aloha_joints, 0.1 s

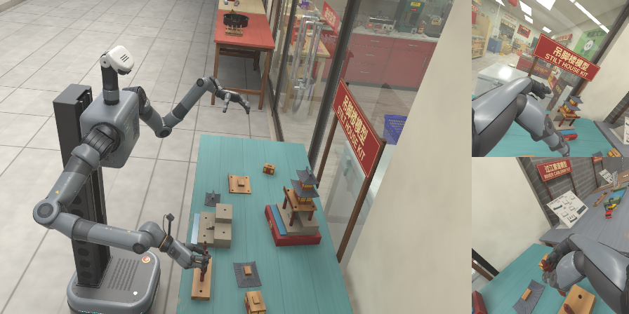R joints -30 52 21 108 -136 21 -93, 518 -458 188, 78 43 -46, 49 -87 0, 9, tips 17 33 123, 25 59 124, 6 60 124, -13 41 57. L joints 16 28 28 122 71 -79 47, 566 297 420, 26 -88 -41, -97 -22 -13, 96, tips 17 13 122, 29 -106 124, 6 -107 125, -18 -107 121. Torso joints 707. Base. Camera 561 -1429 1273, 2 84 -55, 99 5 11
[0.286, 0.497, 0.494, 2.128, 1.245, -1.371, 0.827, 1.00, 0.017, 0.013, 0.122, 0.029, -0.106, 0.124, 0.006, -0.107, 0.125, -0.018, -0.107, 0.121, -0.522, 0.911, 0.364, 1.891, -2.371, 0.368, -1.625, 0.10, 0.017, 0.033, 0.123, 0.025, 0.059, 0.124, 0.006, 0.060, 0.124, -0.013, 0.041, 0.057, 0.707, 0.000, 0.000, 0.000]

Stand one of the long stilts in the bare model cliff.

[0.286, 0.497, 0.494, 2.128, 1.245, -1.371, 0.827, 1.00, 0.017, 0.013, 0.122, 0.029, -0.106, 0.124, 0.006, -0.107, 0.125, -0.018, -0.107, 0.121, -0.489, 0.946, 0.336, 1.968, -2.350, 0.415, -1.628, 0.00, 0.019, 0.050, 0.117, 0.024, 0.051, 0.121, 0.006, 0.051, 0.120, -0.013, 0.042, 0.056, 0.707, 0.000, 0.000, 0.000]
